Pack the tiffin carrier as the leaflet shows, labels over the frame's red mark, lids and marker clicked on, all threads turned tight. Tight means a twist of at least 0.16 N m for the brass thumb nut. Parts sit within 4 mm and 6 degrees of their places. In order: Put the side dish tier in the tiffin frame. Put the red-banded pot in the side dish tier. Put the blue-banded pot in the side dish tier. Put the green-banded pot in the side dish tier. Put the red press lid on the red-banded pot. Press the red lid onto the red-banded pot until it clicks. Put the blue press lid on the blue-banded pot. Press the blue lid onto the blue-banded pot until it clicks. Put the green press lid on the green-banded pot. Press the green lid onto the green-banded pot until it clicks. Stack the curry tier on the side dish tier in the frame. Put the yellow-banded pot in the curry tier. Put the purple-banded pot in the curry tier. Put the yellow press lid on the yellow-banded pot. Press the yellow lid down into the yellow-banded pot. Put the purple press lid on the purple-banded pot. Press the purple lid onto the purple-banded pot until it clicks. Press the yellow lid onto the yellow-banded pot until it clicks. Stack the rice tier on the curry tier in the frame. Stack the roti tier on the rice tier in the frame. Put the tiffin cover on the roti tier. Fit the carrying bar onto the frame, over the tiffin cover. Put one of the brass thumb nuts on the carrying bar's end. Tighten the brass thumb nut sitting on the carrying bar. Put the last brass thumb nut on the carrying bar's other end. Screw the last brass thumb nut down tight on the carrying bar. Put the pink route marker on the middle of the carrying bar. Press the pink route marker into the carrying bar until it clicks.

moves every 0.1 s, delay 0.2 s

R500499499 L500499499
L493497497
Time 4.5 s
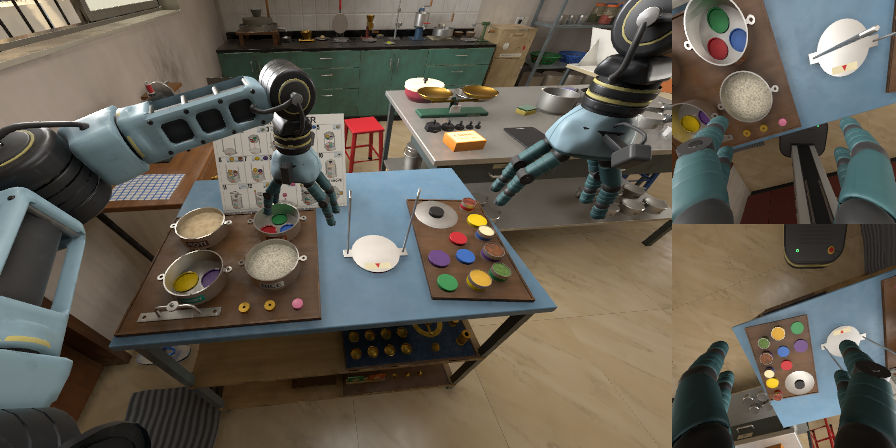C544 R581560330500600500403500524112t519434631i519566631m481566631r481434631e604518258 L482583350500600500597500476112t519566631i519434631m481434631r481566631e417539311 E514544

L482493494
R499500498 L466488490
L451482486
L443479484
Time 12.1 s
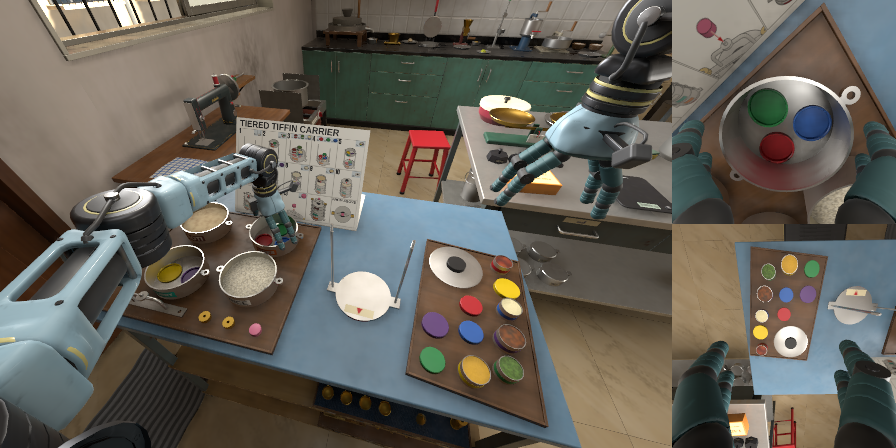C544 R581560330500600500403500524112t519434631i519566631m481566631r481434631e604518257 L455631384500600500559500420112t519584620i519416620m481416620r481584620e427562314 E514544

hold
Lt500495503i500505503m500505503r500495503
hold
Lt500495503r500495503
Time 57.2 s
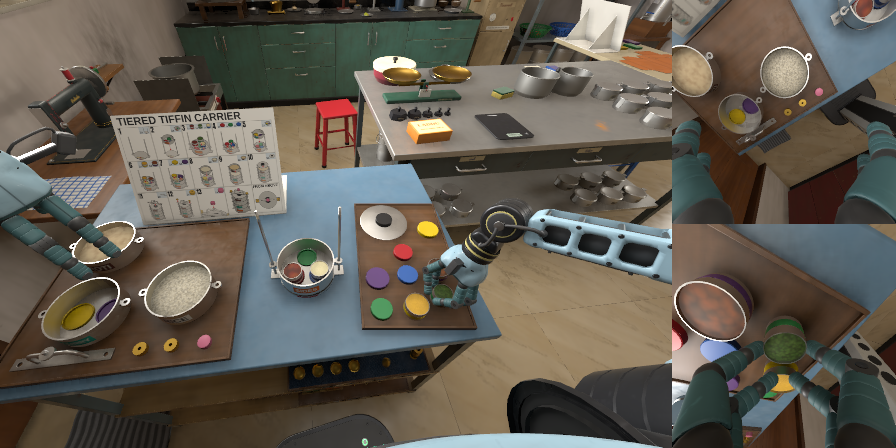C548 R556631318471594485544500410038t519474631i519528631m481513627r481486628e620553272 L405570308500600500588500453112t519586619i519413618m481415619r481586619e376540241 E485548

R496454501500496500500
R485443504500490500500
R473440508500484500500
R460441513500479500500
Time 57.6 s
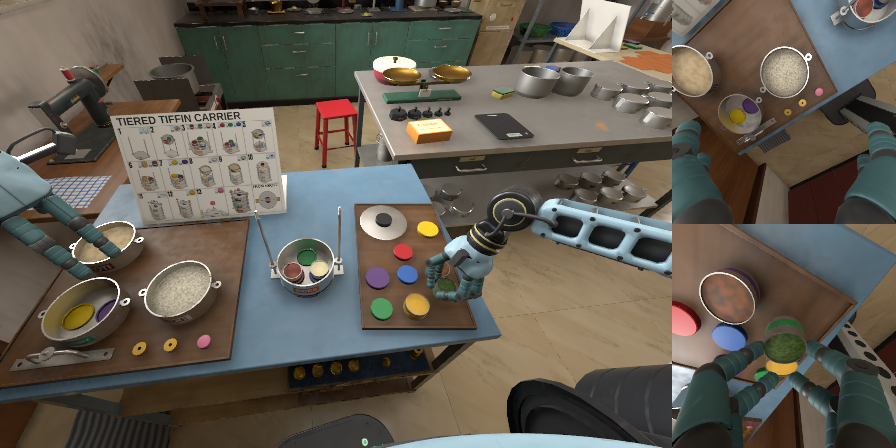C548 R556622318471595485546500411038t519474631i519528631m481513627r481486628e621553270 L405570308500600500588500453112t519586619i519413618m481415619r481586619e376540241 E485548

R453444516499478500500e471475556
R448446516499478500500e464470557
R447447516500478500500e458467553
R448447516500478500500e453467548
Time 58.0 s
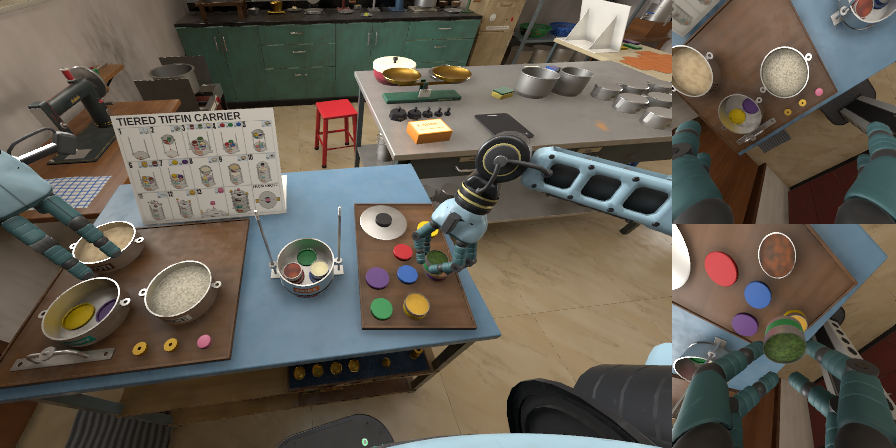C548 R545602322475595479564500423038t519474631i519528631m481513627r481486628e616548283 L405570308500600500588500453112t519586619i519413618m481415619r481586619e376540241 E485548

R448447516500478501500
R449448515500479501500
R452453514501480501500
R457463512501483501500
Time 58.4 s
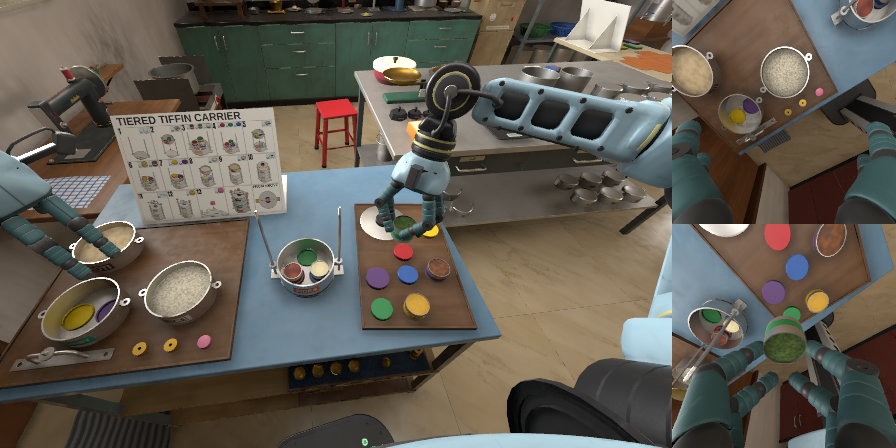C548 R527583328482595473582499443038t519474631i519528631m481513627r481486628e600536300 L405570307500600500588500453112t519586619i519413618m481415619r481586619e376540241 E485548

R461476511501486501500
R457488513500486500500
R449495517500484500500
R445500518500483500500
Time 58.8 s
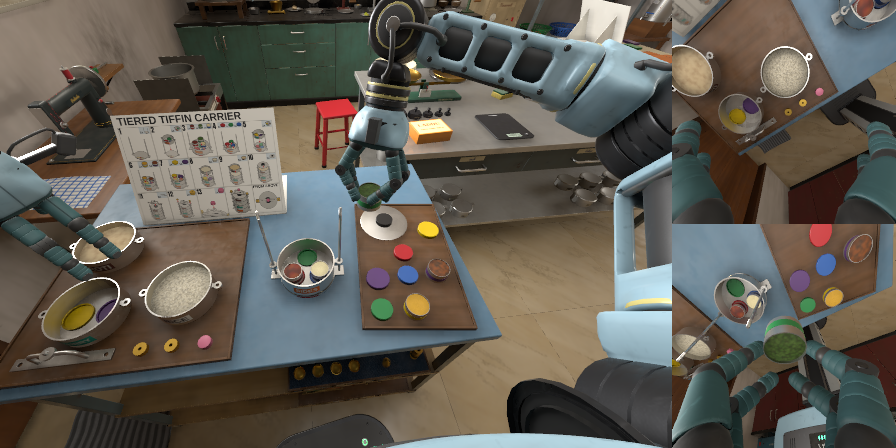C548 R511570333488595470593500462038t519474631i519528631m481513627r481486628e582529310 L405570307500600500588500453112t519586619i519413618m481415619r481586619e377540241 E485548

R446505517501483501500
R456517513501484501500
R466531510501485501500
R476549508502485501500
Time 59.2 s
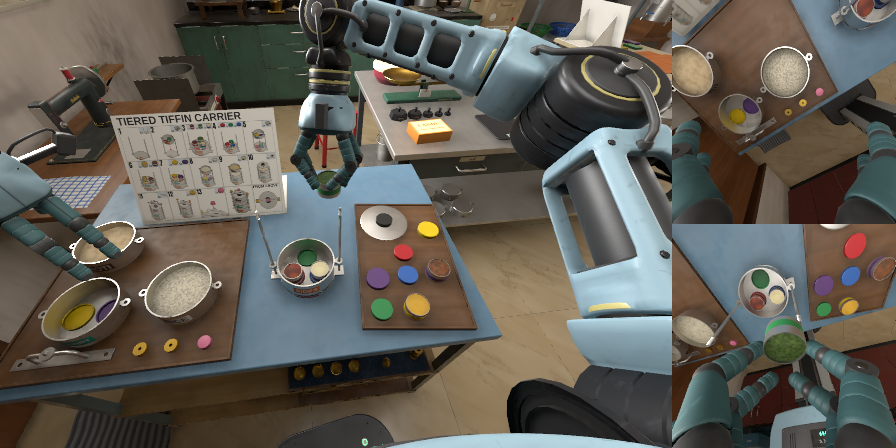C548 R493569339495594467598499482038t519474631i519528631m481513627r481486628e559529315 L405570307500600500588500453112t519586619i519413618m481415619r481586619e377540241 E485548

R483562506502484501500e473526502
R491571504
R497574502501494500500
R501574500
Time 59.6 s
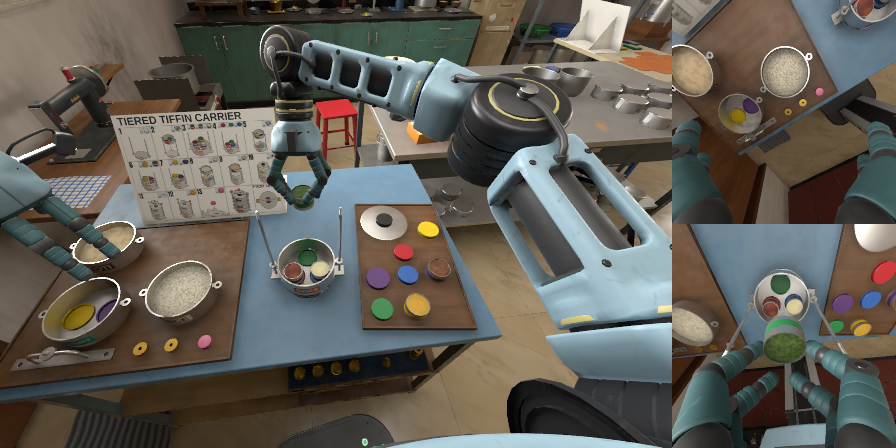C548 R482583343501594467600500501038t519474631i519528631m481513627r481486628e544536316 L405570307500600500588500453112t519586619i519413618m481415619r481586619e377540241 E485548

R503570500
R503558500
R503543500
R503524499
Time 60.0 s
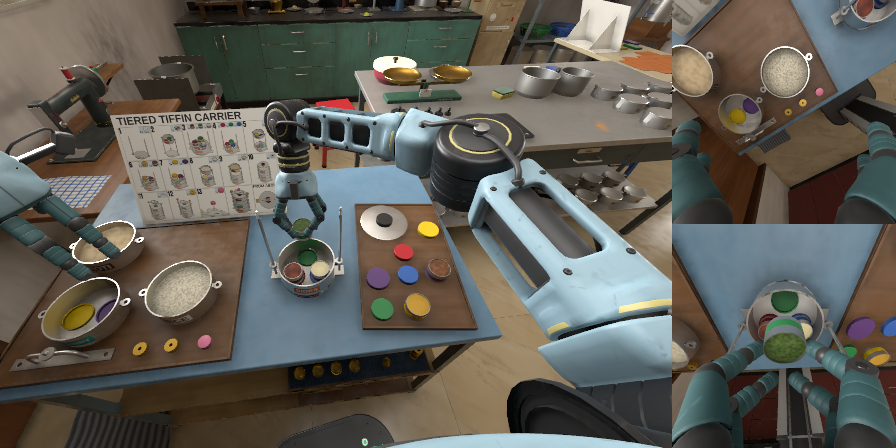C548 R481608343503594467600499506038t519474631i519528631m481513627r481486628e542547317 L405570307500600500588500453112t519586619i519413618m481415619r481586619e377540241 E485548

R503511499
hold
hold
hold
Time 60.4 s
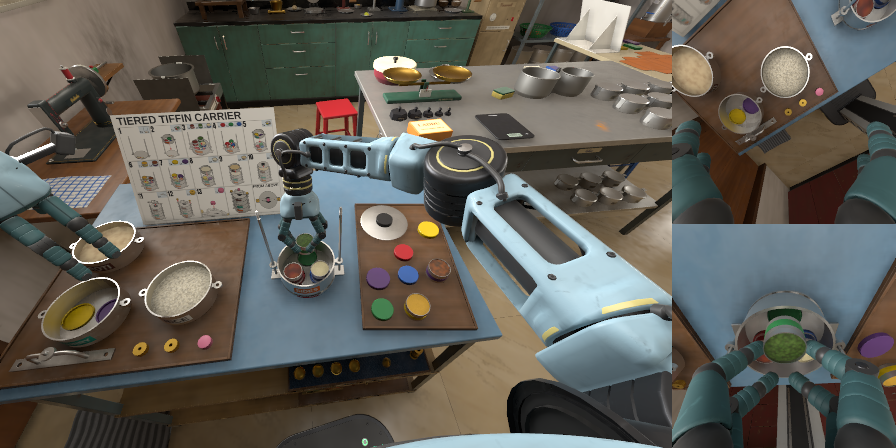C548 R481619343503594467600499506038t519474631i519528631m481513627r481486628e541552317 L405570307500600500588500453112t519586619i519413618m481415619r481586619e377540240 E485548

R501499499
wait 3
R502499499
hold
hold
R502499499
hold
hold
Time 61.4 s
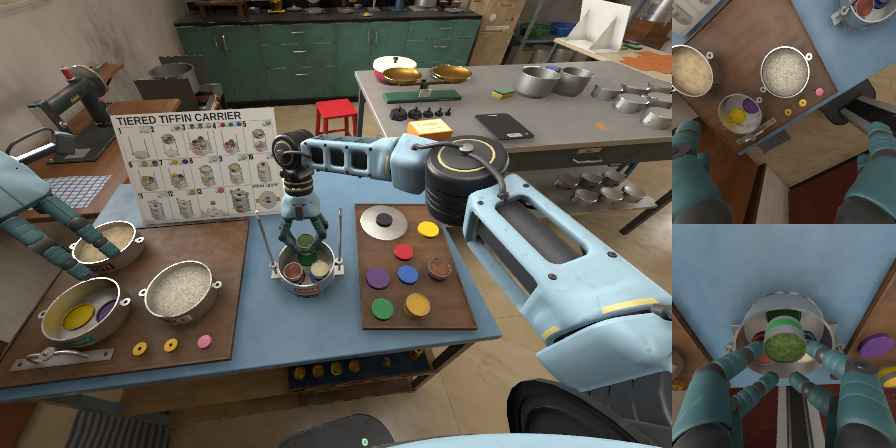C548 R482619343502594467600500506038t519474631i519528631m481513627r481486628e542552317 L405570307500600500588500453112t519586619i519413618m481415619r481586619e377540241 E485548

hold
R501510499
R501519498
R501523498
R501520498
R501516499
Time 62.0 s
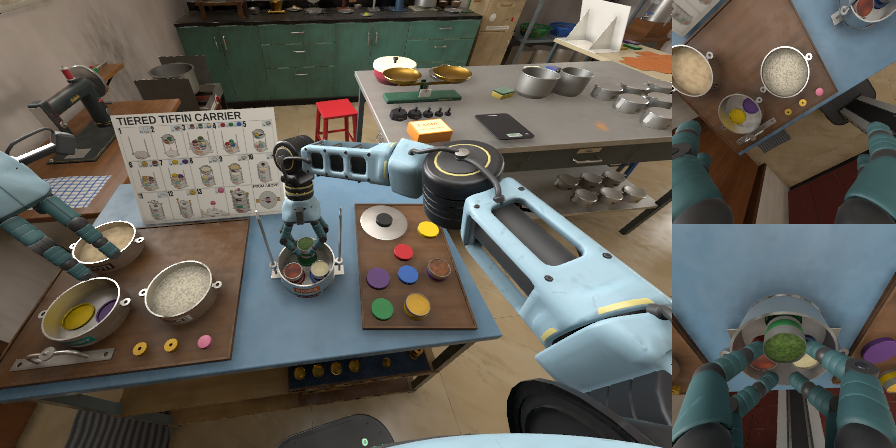C548 R482624343503594467600499506038t519474631i519528631m481513627r481486628e541554317 L405570307500600500588500453112t519586619i519413618m481415619r481586619e377540241 E485548

R501511499
R501506499
R501502499
hold
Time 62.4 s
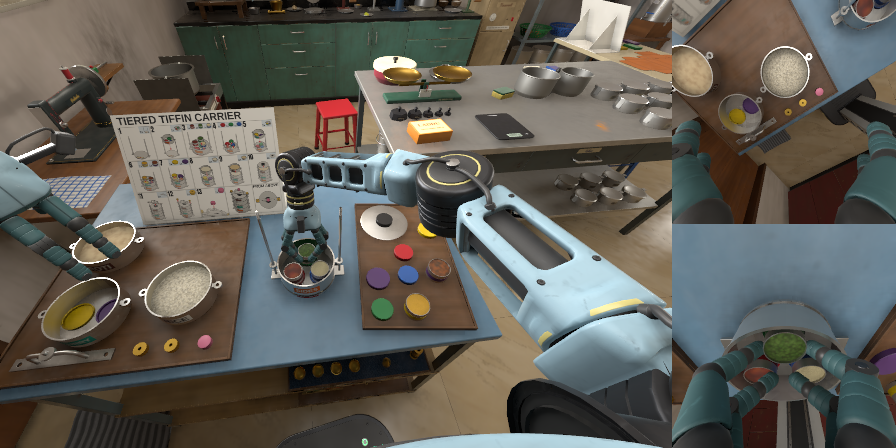C548 R482629343502594467600500506038t519474631i519528631m481513627r481486628e540557316 L405570307500600500588500453112t519586619i519413618m481415619r481586619e377540241 E485548

hold
R501500499t500507499i500487497
Rt500502500i500496499
Rt500499500i500501500m500501500r500499500
R502500499t500497500i500503500m500503500r500497500
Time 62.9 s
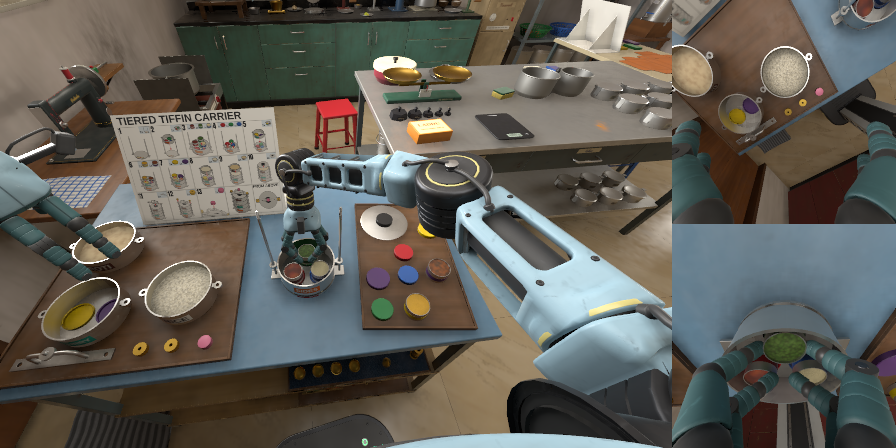C548 R481630343502594467600500506039t519474631i519528631m481513627r481486628e540558316 L405570307500600500588500453112t519586619i519413618m481415619r481586619e377540241 E485548

Rt500495500i500505500m500506501r500494501
Rt500493500i500507500m500514503r500486502
Rt500496500i500503500m500515503r500486503
Rt500499500i500499500m500513502r500487502
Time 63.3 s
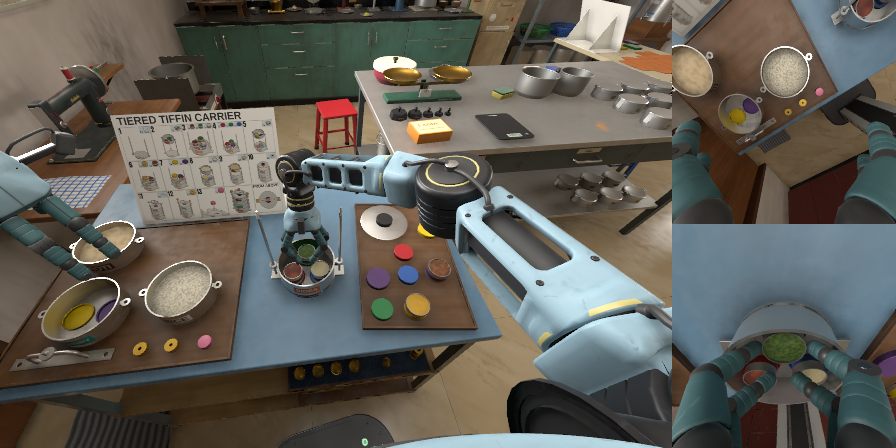C548 R482630343502595467600500506045t519470631i519531631m481515627r481484628e540558316 L405570307500600500588500453112t519586619i519413618m481415619r481586619e377540241 E485548

R501492499m500512502r500488502
R501479499m500510502r500489502
R501458499m500505501r500494501
R501440498m500500501r500499500
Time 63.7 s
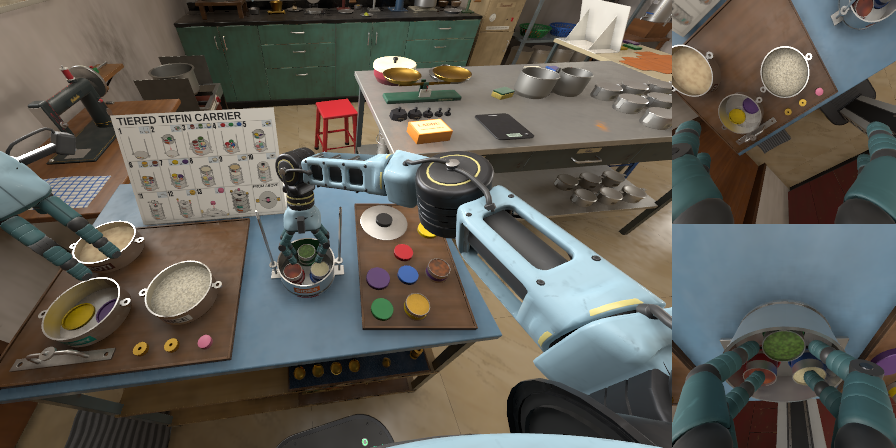C548 R482629343502594467600500506050t519467631i519533631m481530630r481470630e540557317 L405570307500600500588500453112t519586619i519413618m481415619r481586619e377540241 E485548

R501428499m500498500r500502500
R501423499t500498500i500502500m500500499r500501500e503463497
R502423499500501500500t500496500i500504500m500503500r500497500e500463496
R502425498500504500500r500497500
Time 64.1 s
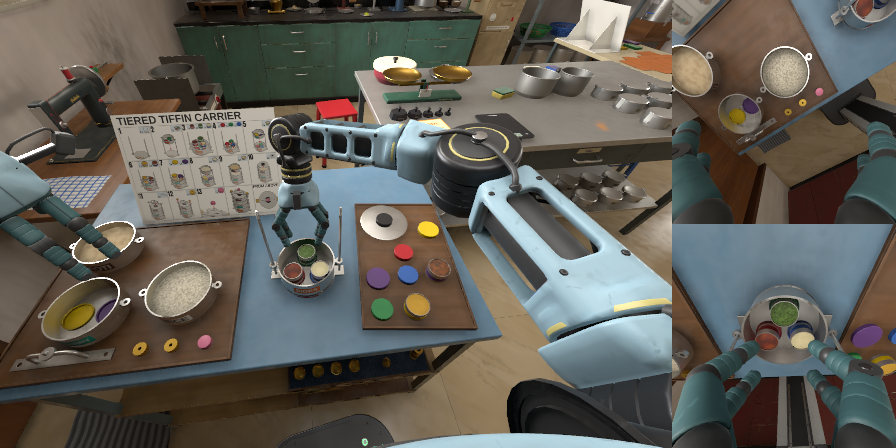C548 R481608343502595468600500506050t519467631i519533631m481534632r481466631e543548317 L405570307500600500588500453112t519586619i519413618m481415619r481586619e377540241 E485548

R506433499501507500500m500503500
R514445500503511500500
R522460501504513500500
R528472503504513499500
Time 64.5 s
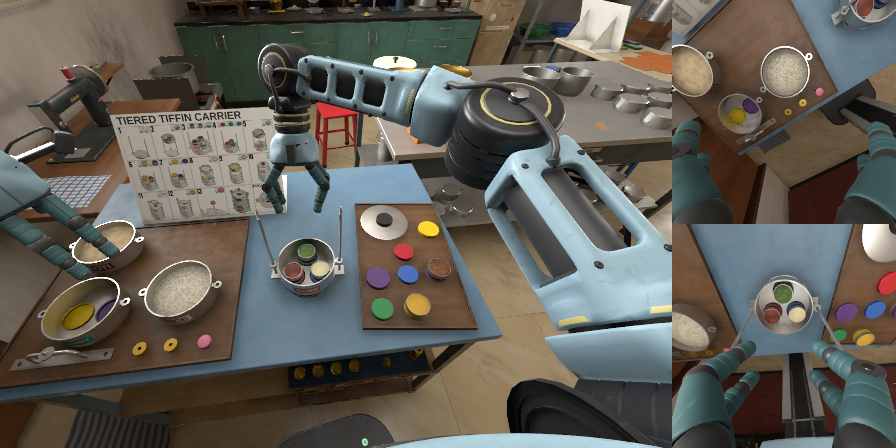C548 R482583343500595470600500500057t519463631i519536631m481537631r481464631e545535316 L405570307500600500588500453112t519586619i519413618m481415619r481586619e377540241 E485548

R538484505503514499500
R549492507504517499500
R559497508505519499500
R564499508506520498500e558495488
